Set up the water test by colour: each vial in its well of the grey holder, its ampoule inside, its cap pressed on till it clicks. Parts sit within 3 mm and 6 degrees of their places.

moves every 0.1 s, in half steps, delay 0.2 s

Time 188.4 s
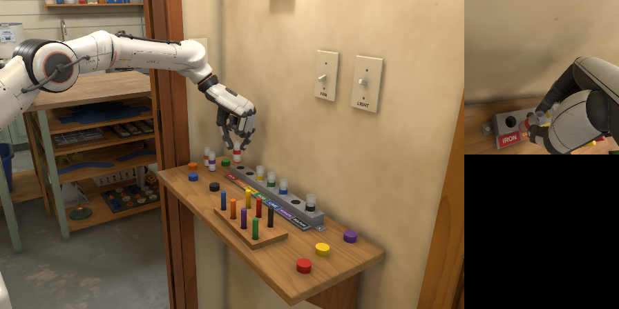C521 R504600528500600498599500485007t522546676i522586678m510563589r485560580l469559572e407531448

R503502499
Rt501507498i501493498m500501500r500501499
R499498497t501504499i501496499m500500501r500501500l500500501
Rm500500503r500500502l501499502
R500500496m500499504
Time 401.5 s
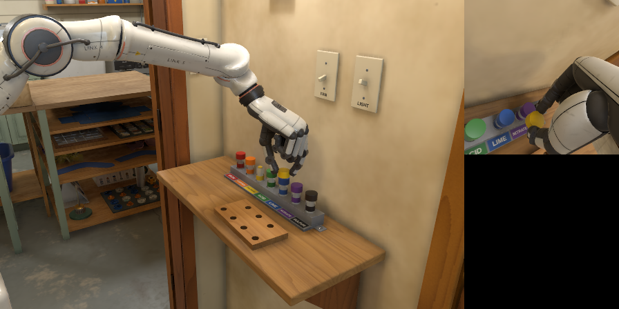C521 R532597478500600499595500470012t521544676i522590678m509564589r486561579l469559573e415515424

R464490589
R463498586
R469510572
R480520552
R487522529502500501500
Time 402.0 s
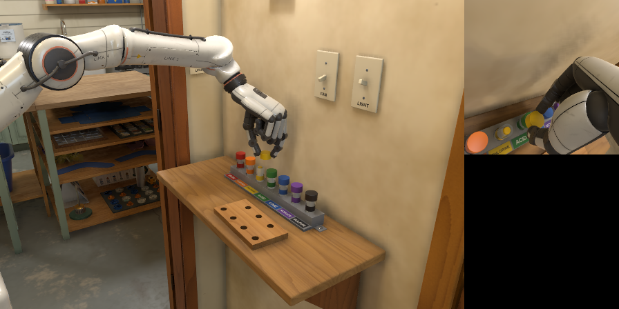C521 R522595503500600499595500470012t521544676i522590678m509564589r486561579l469559573e414524436

R493518510
R499508502
hold
R499498497
hold
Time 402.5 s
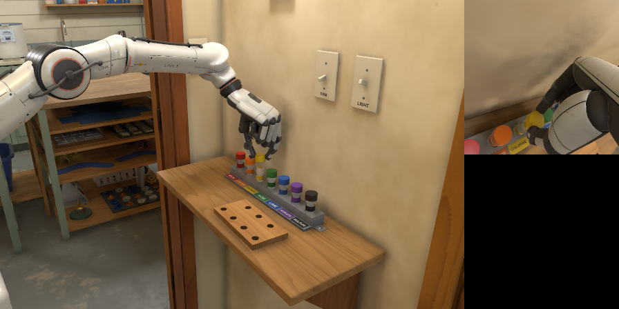C521 R520600509500600499595500470012t521544676i522590678m509564589r486561579l469559573e414530441

Rt502513497
R500504496
R500512496
R500520496
R497522497
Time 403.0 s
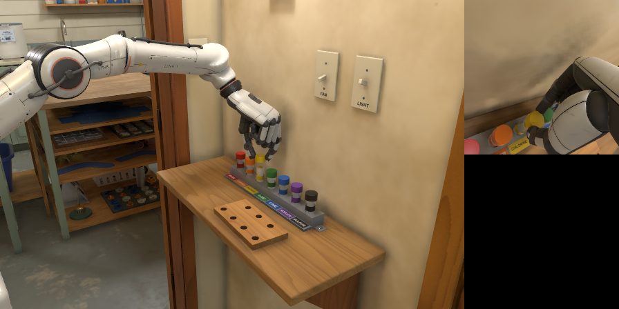C521 R520601509500600499595500470012t522544676i522590678m509564589r486561579l469559573e414530441

R497520497
R499518497
R499514497
R499510497
hold
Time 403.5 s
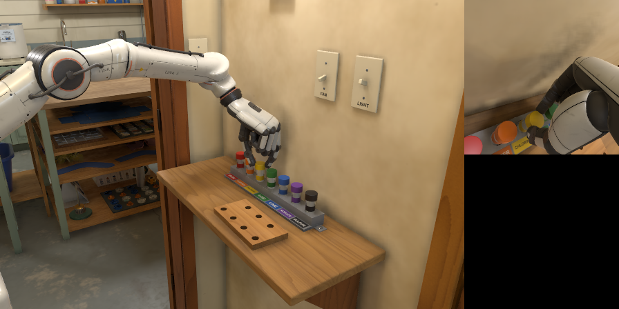C521 R520607508500600499596500470012t522544676i522590678m509564589r486561579l469559573e414530441

hold
R499502497t501507498i501493498
Rt500501500i500500501
R499502497t500499500i500501500
Rt500498500i500501500
R499500497t500498500i500502499
R499492497t500497500i500503500
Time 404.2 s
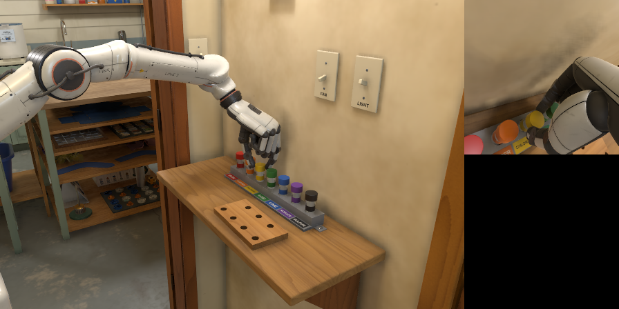C521 R520608508500600499595500470014t522542676i522592678m509564589r486561579l469559573e414530441

R499480497t500494500i500506500m500499506r500497504l500499502
R498470499m500499508r500495505l501497508
R492454508500496500500t500496500m500499508r500499507l500499506
R481442518500490500500i499501500m499500509r500499505l500499503
R458446536501480498500m500499507l500500502
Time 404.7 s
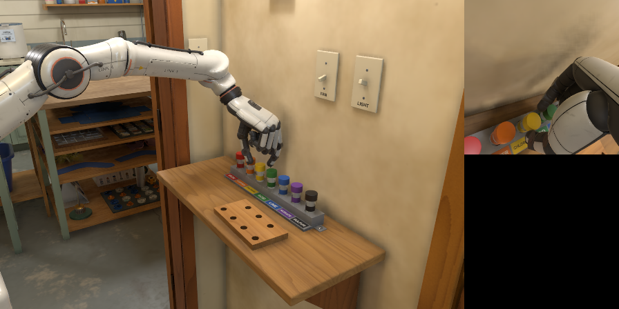C521 R520604509500600499596500471023t521536676i522598678m509563595r486557584l469556577e414530441

R439462556500474500500m500498505r500500503l501500502
R429482569500470500500m500500503r500500503l501500502
R432502567500472500500m500501503r500500503l501500502
R441520557502476501500r500500503l500500502
R454526541502482501500r500500503l500500502
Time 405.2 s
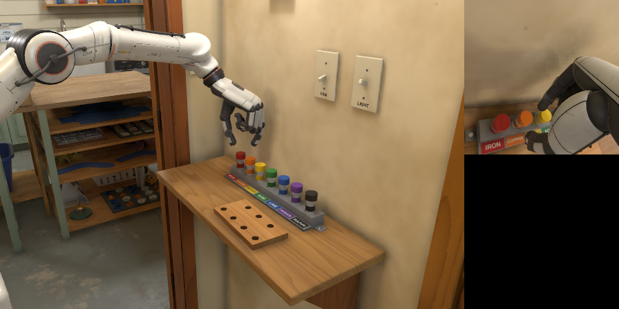C521 R508594521500600499599500489024t521535676i521599678m509561603r486558589l469557581e407523441

R473526521502488501500r500500503l500500502
R491522507502494501500
R498512499l501499501
Rl501499501
hold
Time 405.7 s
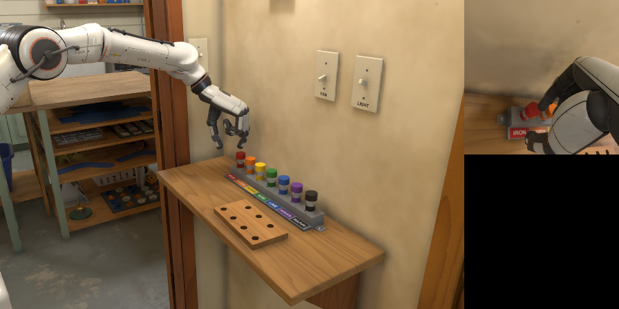C521 R498601531500600499600500504024t521535676i521599678m509562605r486557594l469556584e402521443

hold
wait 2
R502498496
hold
R502498496
hold
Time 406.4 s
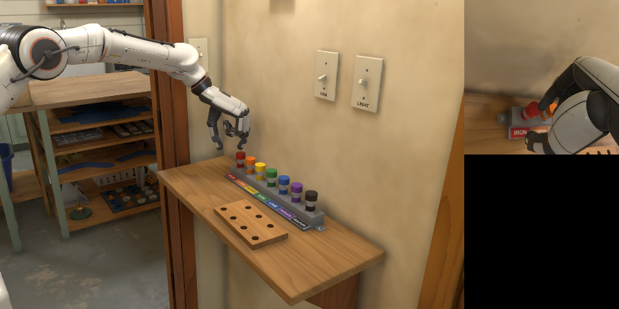C521 R498601531500600499600500504024t521535676i521599678m509562605r486557594l470555585e403521443

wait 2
R497502497
R497508497
R497516497
R500520496
R499520497
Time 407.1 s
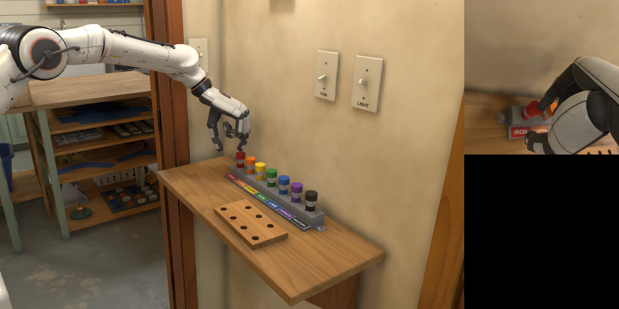C521 R498603531500600499600500504024t521535676i521599678m509562605r486557594l470555585e403521443

R497524497
R497530497
R498534495i500502501
Ri500503501
Ri500505502
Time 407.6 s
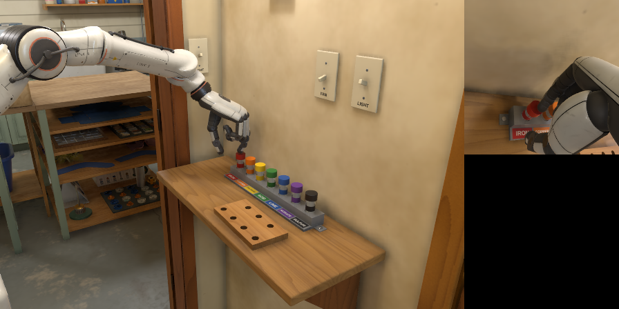C521 R498605531502600500600498504023t521535676i521596677m509562605r486557594l470555585e403521443

R493532495i500506502
hold
Ri500507502
R496520494i499507502
R496496494
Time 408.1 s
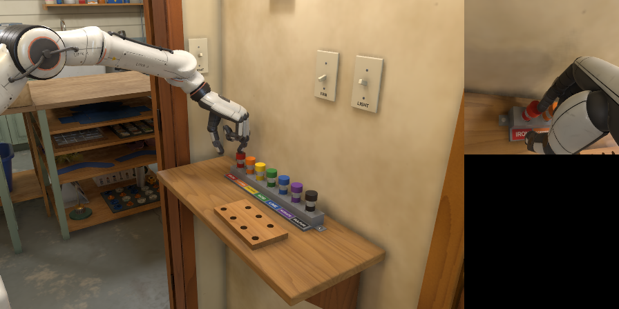C521 R499605531504600501600496504023t521535676i522596677m509562605r486557594l470555585e402521443

R501480487i499507502
R512474477
R519476465i500498499
R524486454i500496498
R523498456
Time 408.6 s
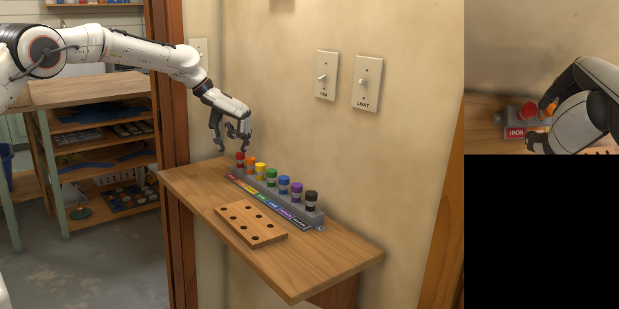C521 R499602529501600499600499504027t521535676i521603680m509562606r486557594l470555585e403520442

R519506465i500498499
R511514479i500499500
R505522489
R500526496
R498522499
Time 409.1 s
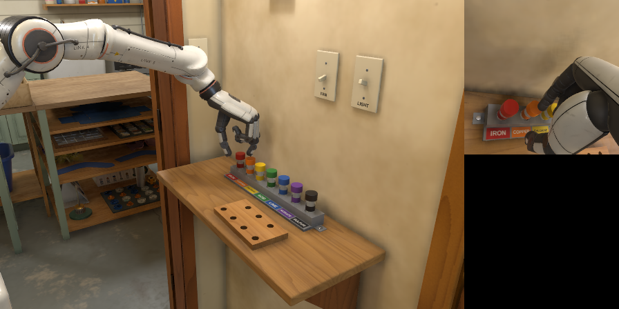C521 R505603519500600500600500505024t521535676i521599678m509562606r486557594l470555585e404516437

R496526498
R497532497i500502501
R495534496i500503501
Ri500505502
Ri499506502
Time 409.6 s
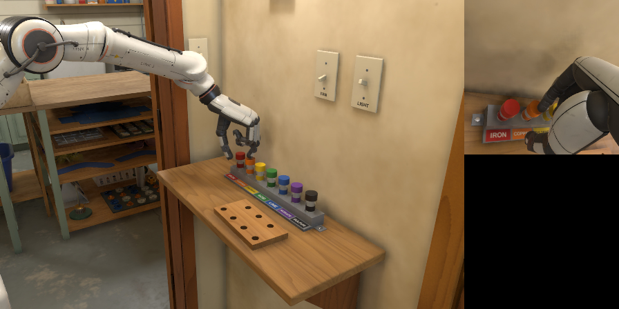C521 R506605520503600500600497504022t521535676i522595677m509562606r486557594l470555585e405517438

R495532496i499507502
Ri499507502
R495518496i500508502
R495494496i500509503
R500480489
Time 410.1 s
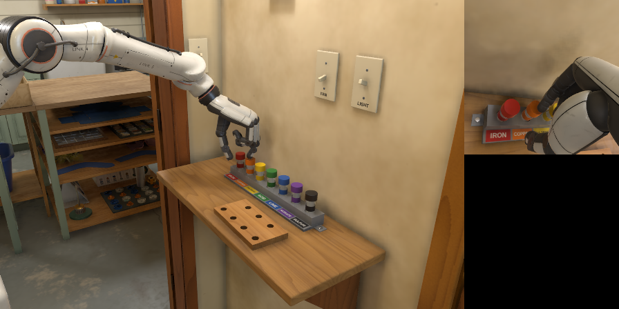C521 R506605519503600500600497505023t521535676i521595677m509562606r486557594l470555585e404517437

R510474476
R518476462i500497499
R525486452i500495498
R525498452
R519508465
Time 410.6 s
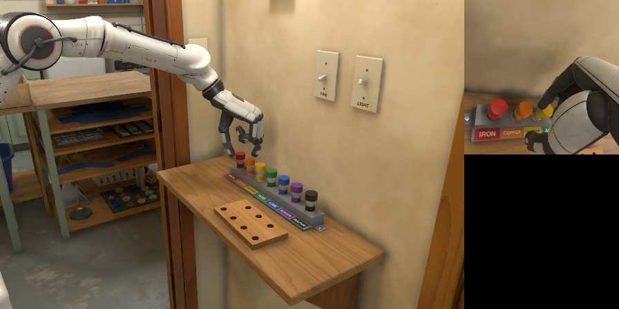C521 R508600514501600499600500505026t521535676i522602679m509562606r486557594l470555585e405515435

R511514479
R504522491
R499524497
R497522497
R497526497
